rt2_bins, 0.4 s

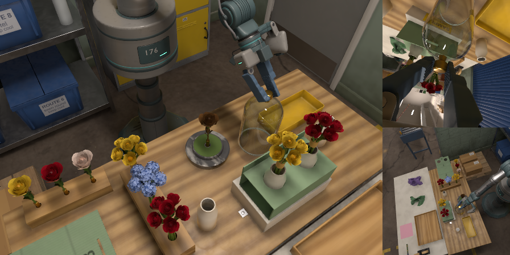R 723 115 270, 68 11 -73, -16 99 0, 27. Base. Camera 1134 -399 883, -54 32 -78, 52 85 -1

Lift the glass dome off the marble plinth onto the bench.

0 127 128 99 129 127 128 255 128 128 128
